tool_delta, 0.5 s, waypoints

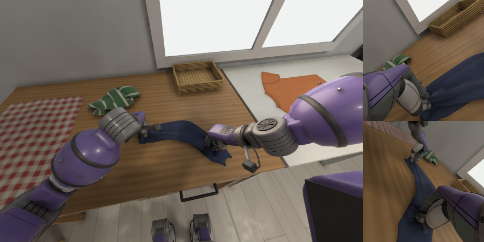R 123 437 195, -1 100 0, -73 0 69, 0, tips 23 46 121, 24 59 126, 6 41 121, -12 47 121. L -154 436 264, 0 100 -1, 23 -1 -97, 0, tips 15 -29 124, 21 -44 124, 3 -43 123, -12 -47 122. Base. Head -6 54. Camera 1260, 0 81 59, 100 0 0

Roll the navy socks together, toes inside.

R500500500500500500585t492446502i496541499m498556504r498552501 L500500501500500500539t499513501i500468502m500469503r499475500 B500500500 E500500
